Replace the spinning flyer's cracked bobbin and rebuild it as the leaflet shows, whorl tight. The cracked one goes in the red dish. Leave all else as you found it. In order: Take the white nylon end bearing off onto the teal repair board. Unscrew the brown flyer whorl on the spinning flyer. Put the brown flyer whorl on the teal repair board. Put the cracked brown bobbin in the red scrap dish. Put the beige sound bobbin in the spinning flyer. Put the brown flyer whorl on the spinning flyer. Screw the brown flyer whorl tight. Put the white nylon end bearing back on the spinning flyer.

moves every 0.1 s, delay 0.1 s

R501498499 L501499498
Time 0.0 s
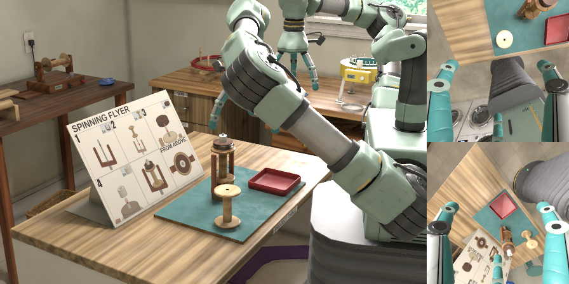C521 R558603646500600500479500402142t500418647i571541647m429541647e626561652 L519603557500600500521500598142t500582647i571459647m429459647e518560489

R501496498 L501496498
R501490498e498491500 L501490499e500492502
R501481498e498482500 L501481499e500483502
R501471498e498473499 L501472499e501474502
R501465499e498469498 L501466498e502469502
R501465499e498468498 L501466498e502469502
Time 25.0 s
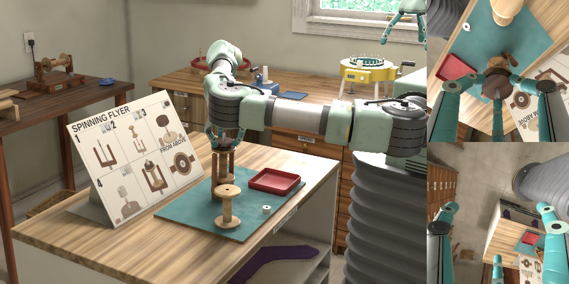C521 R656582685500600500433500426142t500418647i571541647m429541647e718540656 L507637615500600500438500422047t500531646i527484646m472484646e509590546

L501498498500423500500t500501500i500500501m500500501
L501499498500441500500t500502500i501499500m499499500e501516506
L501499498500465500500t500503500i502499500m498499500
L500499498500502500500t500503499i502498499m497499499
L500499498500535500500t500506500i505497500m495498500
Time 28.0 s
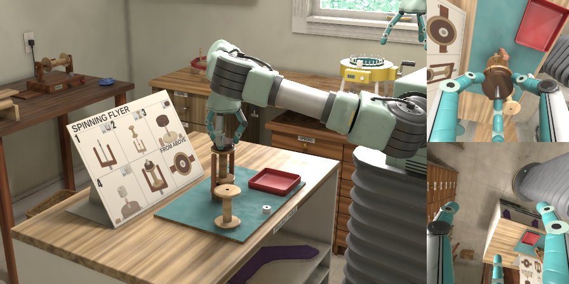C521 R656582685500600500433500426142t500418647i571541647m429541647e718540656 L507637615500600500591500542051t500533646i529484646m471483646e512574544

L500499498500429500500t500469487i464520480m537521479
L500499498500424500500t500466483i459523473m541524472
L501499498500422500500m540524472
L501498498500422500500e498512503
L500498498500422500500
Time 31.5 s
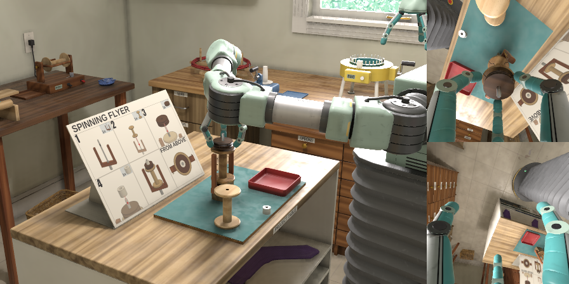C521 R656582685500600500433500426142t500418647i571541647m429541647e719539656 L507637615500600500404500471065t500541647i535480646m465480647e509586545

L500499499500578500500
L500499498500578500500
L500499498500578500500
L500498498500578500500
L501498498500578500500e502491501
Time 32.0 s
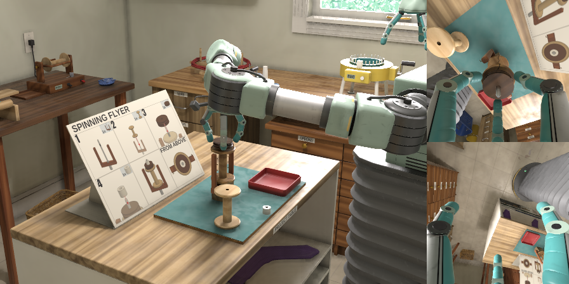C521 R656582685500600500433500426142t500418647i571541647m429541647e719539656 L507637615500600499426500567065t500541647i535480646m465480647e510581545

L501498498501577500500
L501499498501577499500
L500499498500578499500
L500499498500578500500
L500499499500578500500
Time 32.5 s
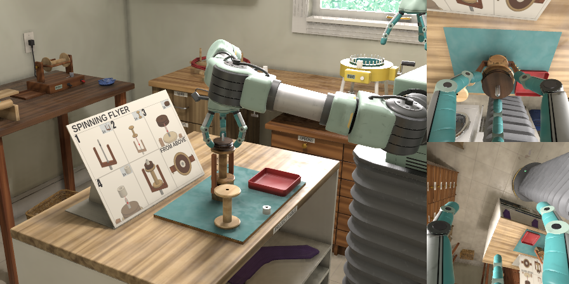C521 R656582685500600500433500426142t500418647i571541647m429541647e719539656 L507637615500600500530500595065t500541647i535480646m465480647e511577544

L500499499501578500500
L500498499500578500500
L500498498500578500500
L500498498500578500500
L500499498500576499500t500497500i498501501m502502500
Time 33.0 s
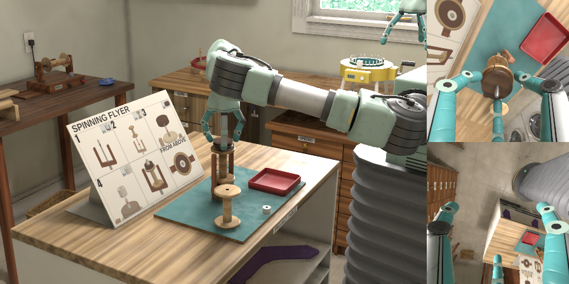C521 R656582685500600500433500426142t500418647i571541647m429541647e719539656 L507637615500600500594500533065t500541647i535480646m465480647e512573545

L501499498500559499500t500488500i491505501m509506500
L500499499500535500500t500493498i492505498m509505498
L500499499501498500500t500498500i498501500m501501500
L500499499500465500500t500494498i492505497m507504498
L500498498500441500500t500479493i476514490m524513490
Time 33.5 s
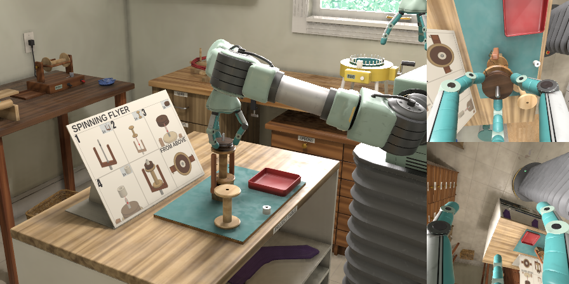C521 R656582685500600500433500426142t500418647i571541647m429541647e719539656 L507637615500600500600500504050t500533646i529484646m471483646e512572545

L501498498500429500500t500468485i462521477m538522477e498510501
L501498498500425500500t500465482i458523471m541524471
L501498498500423500500
L501498498500422500500i459523472
L500498498500422501500t500467483
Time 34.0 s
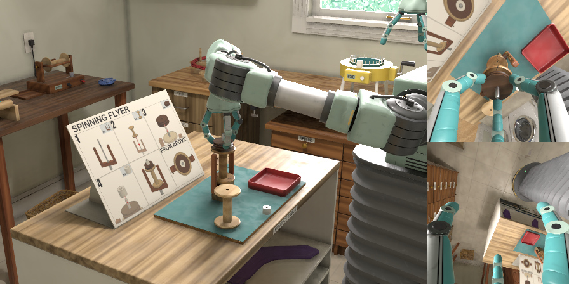C521 R656582685500600500433500426142t500418647i571541647m429541647e719539656 L507637615500600500559500581047t500530645i528484646m472483646e511575544

L501498498500422500500m540525472
L500498498500422500500
L500498498500422500500
L500498498500422500500e498514503
L501498498500422500500
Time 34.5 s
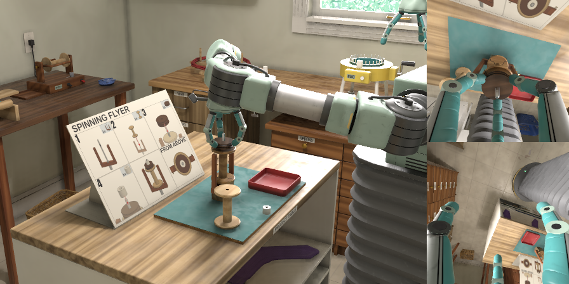C521 R656581685500600500433500426142t500418647i571541647m429541647e719539656 L507637615500600500461500592047t500530645i527484646m472483646e510579544

L501498498500422500500
L501498498500422500500
L501498498500422500500
L501498499500422500500
L501498499500422499500
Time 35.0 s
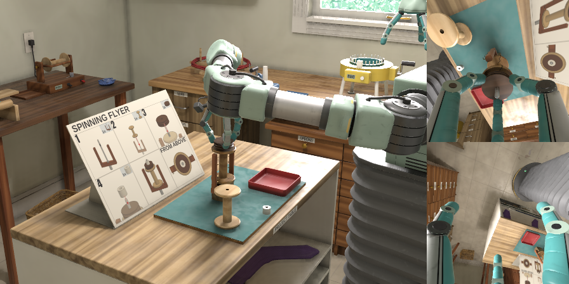C521 R656582685500600500433500426142t500418647i571541647m429541647e719539656 L507637615499600500401499514047t500530645i527484646m472484646e510584544

L501498499500422499500
L501498498500422499500
L501498498500422500500
L501498498500422500500e500517505
L500498499500422500500
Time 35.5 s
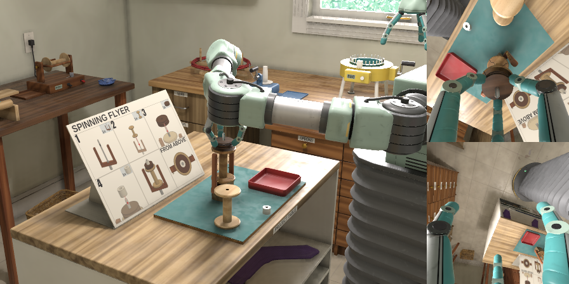C521 R656582685500600500433500426142t500418647i571541647m429541647e719539656 L507637615499600500438500422047t500530645i527484646m472484646e509589545

L500498499500423499500
L500496498500440499500
L501493498
L501491498500483500500
L500492499
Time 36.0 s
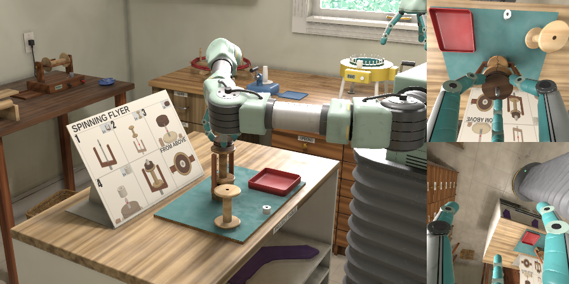C521 R656582685500600500433500426142t500418647i571541647m429541647e719539657 L507636615500600500505500400047t500530645i527484646m472484646e509593546

hold
L500496499
hold
L501498498
hold
Lm541523471
L500498498
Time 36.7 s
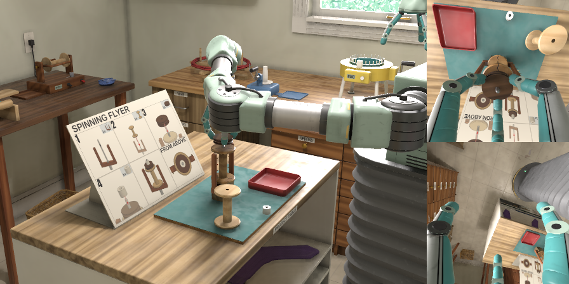C521 R656582685500600500433500426142t500418647i571541647m429541647e719539657 L507634615500600500506500400047t500530645i527484646m472484646e509592546

L500489498
L500478498
L502464498
L505455497
L509458495500505500500
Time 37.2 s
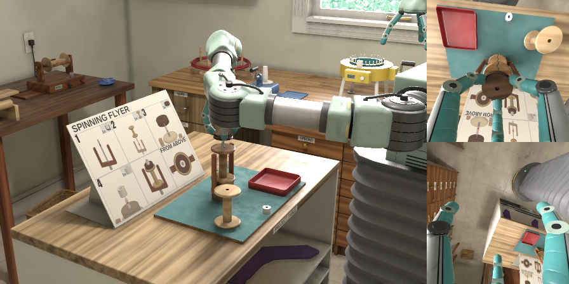C521 R656582685500600500433500426142t500418647i571541647m429541647e719539657 L507628615500600500506500400047t500530645i527484646m472483646e510586547

L514469493500511500500
L519484491500517500500
L523497490500521500500
L526506488500524499500
L528511487500525499500
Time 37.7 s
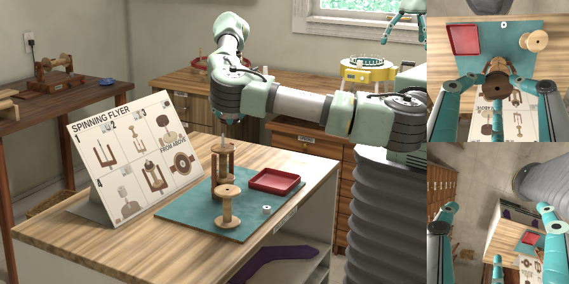C521 R656582685500600500433500426142t500418647i571541647m429541647e719539657 L513619613500600500489500401047t500530645i527484646m472483646e510581545

L529514487500526499500
L530515487500526500500
L530517487500525500500
L529519487500525500500
L526528488500523499500
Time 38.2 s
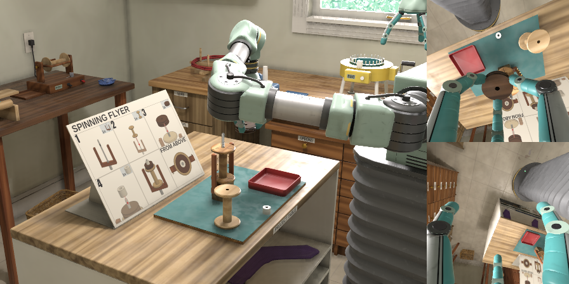C521 R656582685500600500433500426142t500418647i571541647m429541647e719539657 L525625609500600500456500410047t500530645i527484646m472483646e509585542

L522537490500521499500
L517550492500515499500
L512560494
L508567495500504500500
L505570496
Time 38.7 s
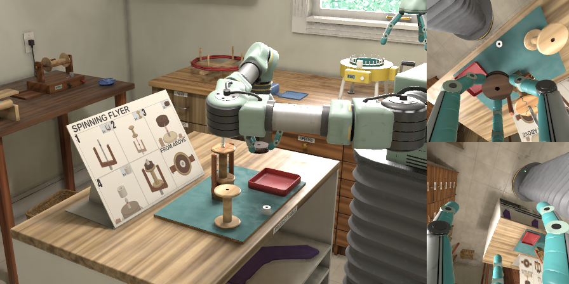C521 R656582685500600500433500426142t500418647i571541647m429541647e719539657 L532642606500600500437500422047t500530645i527484646m472483646e508598541

L502570497
L501568498
L501559498
L501546498
L501529499
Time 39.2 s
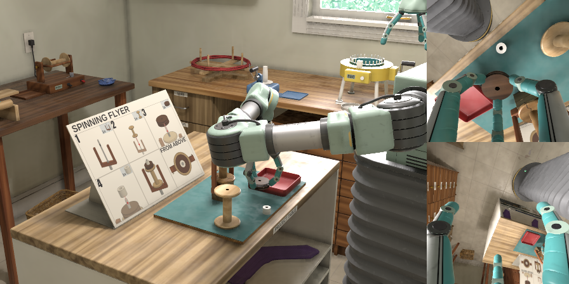C521 R656582685500600500433500426142t500418647i571541647m429541647e719539657 L533669605500600499437500423047t500530645i527484646m472483646e510614539

L500515499
Lt500467484i459522472
hold
hold
hold
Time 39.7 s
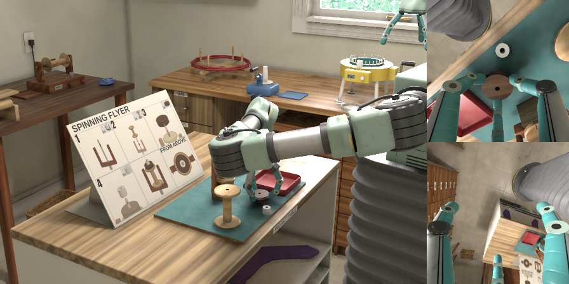C521 R656582685500600500433500426142t500418647i571541647m429541647e719539657 L532674605500600500437500423047t500530646i527483646m472483646e511617539

hold
hold
L500499499
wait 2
L500504499
L500509499t500475489i467518481m533519481
L500510498t500491497i488507496m513507496
Lt500501500i501500500m499500500
Lt500502500i502499500m499499500
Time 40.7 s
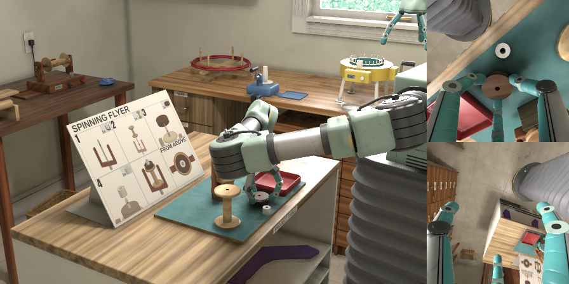C521 R656582685500600500433500426142t500418647i571541647m429541647e719539657 L532677605500600500437500423049t500531646i528483646m471483646e511619538

L500498499t500503500i502499500m498499500
L500489499t500503500i503498500m497498500
L500477499t500509500i508496500m493496500
L500460499i507497500m494497500
L499447499t500506501
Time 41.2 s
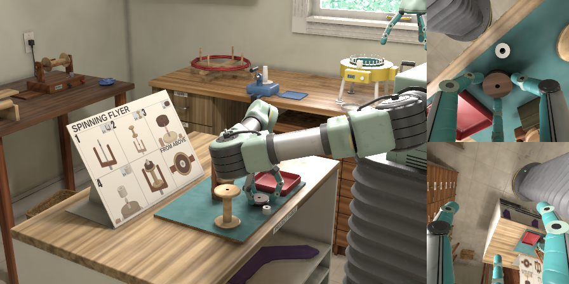C521 R656582685500600500433500426142t500418647i571541647m429541647e719539657 L532674605500600500437500423063t500539646i534480646m466480647e510616539

L498438499
L494433501500501500500
L488433503500503500500
L480435506500506500500t500504500i503498500m496498500
L470442510500511500500t500508500i507496500m493496500
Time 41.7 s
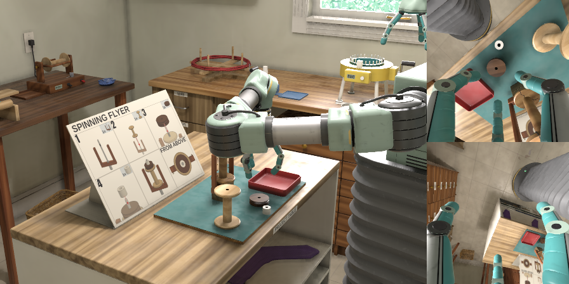C521 R656582685500600500433500426142t500418647i571541647m429541647e719539657 L530650606500600500435500424069t500543647i537479646m463479646e508599540

L461449514500515500500
L455460516500519500500
L454469516500519500500
L458481514501516500500
L465491512501511500500
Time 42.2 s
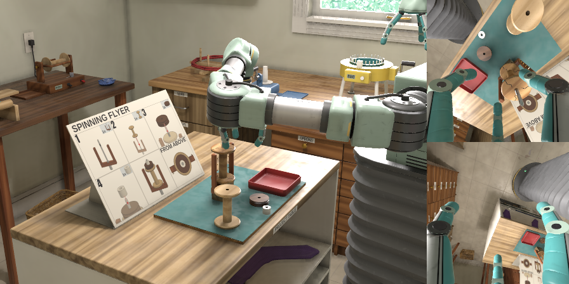C521 R656582685500600500433500426142t500418647i571541647m429541647e719539657 L513633613501600499420500440085t500550647i544475646m457475646e509585543

L477503507
L487510503
L495511500500501501500
hold
hold
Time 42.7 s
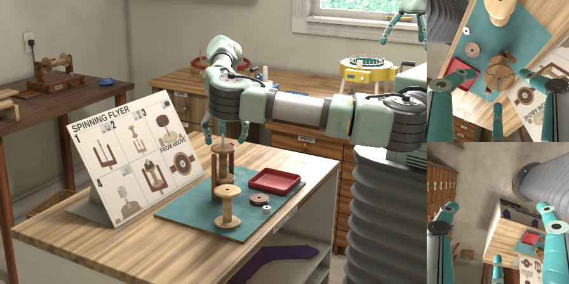C521 R656582685500600500433500426142t500418647i571541647m429541647e719539657 L507635615500600500417500445085t500550647i544475646m457475646e509586545

hold
hold
L500504498t500499500i499501500m501501500
L499510498t500495500i493504500m506504500
L499515498t500499500i499500500m501501500
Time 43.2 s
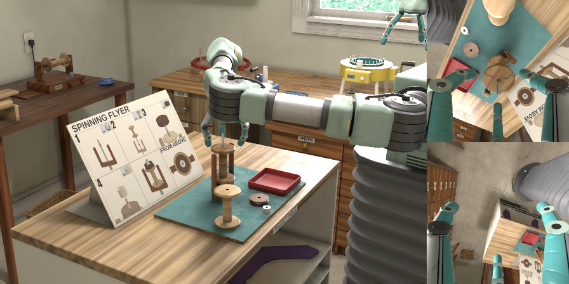C521 R656582685500600500433500426142t500418647i571541647m429541647e719539657 L507637615500600500417500445081t500549647i542476646m458476646e509586545

L499516498
L499514498
L499509499t500496500i496502500m504502500
L500505499t500488500i490506500m511506500
Lt500488500i490506500
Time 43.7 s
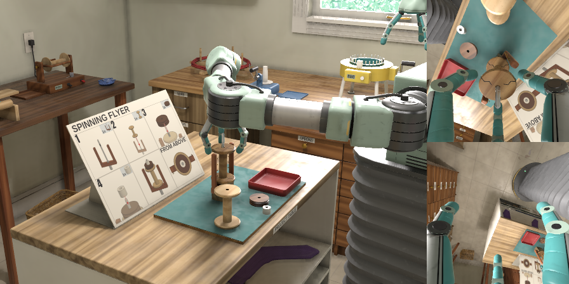C521 R656582685500600500433500426142t500418647i571541647m429541647e719539657 L507642615500600500417500445072t500544647i538478646m462478647e509590545

Lt500497499i496503499m504502499
L500498498t500494498i490506498m510506498
L500489498t500487496i482510495m518510494
L500476498t500483495i479512493m521512493
L500457498t500484496i480511494
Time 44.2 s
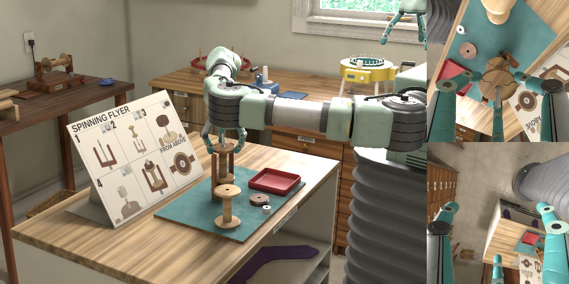C521 R656582685500600500433500426142t500418647i571541647m429541647e719539657 L507640615500600500417500445063t500540646i535480646m466480646e509589545

L501443498m519511494
L501433498i480511494
L501429499m519512494
L501427499
L503428500e516455511
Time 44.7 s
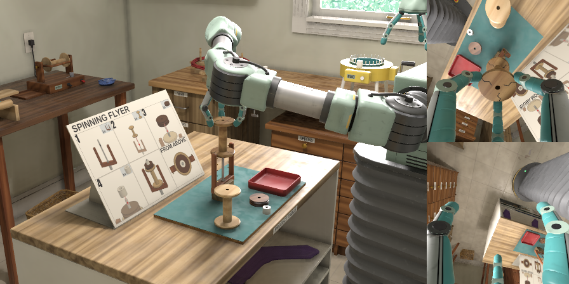C521 R656581685500600500433500426142t500418647i571541647m429541647e719539657 L507617615500600500417500445063t500540646i535480646m466481646e512572546

L513437504
L525450509
L540474516
L551496521
L558513524
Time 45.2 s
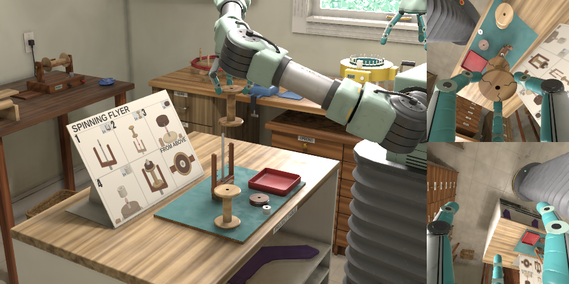C521 R656581685500600500433500426142t500418647i571541647m429541647e719539657 L517600620500600500417500445063t500540646i535480646m466481646e517562552

L560522525
L560526525
L558530523
L551540520
L542549515
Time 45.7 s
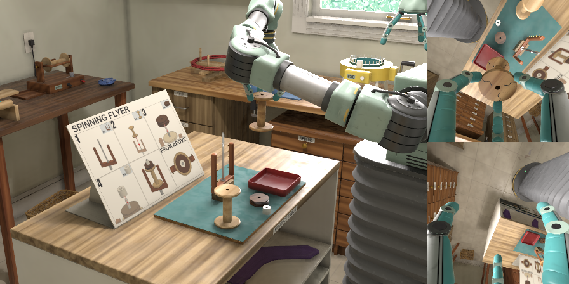C521 R656582685500600500433500426142t500418647i571541647m429541647e719539657 L539611630499600500417499445063t500540646i535480646m466481646e520570565

L529559510
L519565506
L510567502
L505566500e497553504
L503556499
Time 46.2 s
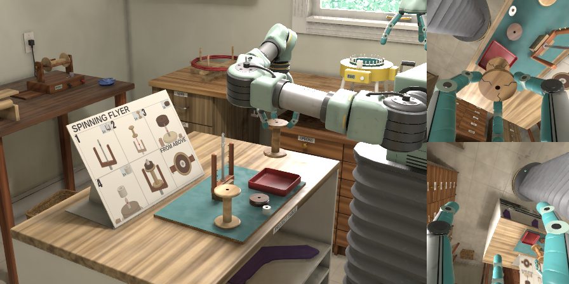C521 R656582685500600500433500426142t500418647i571541647m429541647e719539657 L547638633500600500417500445063t500540646i535480646m466481646e520588569

L502543498
L501526498
hold
hold
hold
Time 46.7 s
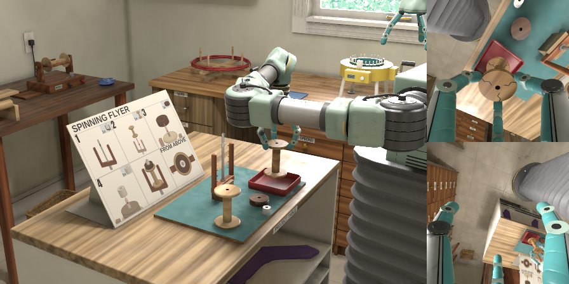C521 R656582685500600500433500426142t500418647i571541647m429541647e719539657 L547647633500600500417500445063t500540646i535480646m466481646e519597569

hold
L500499499
L500500499i479510494
L500507499
L501515498
L500521498
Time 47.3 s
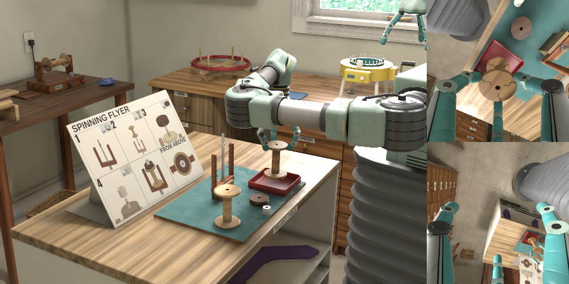C521 R656582685500600500433500426142t500418647i571541647m429541647e719539657 L547649633500600500417500445063t500540646i534480646m466481646e520599569

L500522498t500489498i485508496m515509496
L500517498t500496499i495503499m505503499
L500510498t500501500i501500500m499500500
Lt500502500i502499500m498499500
L500498498t500503500i503498500m498498500
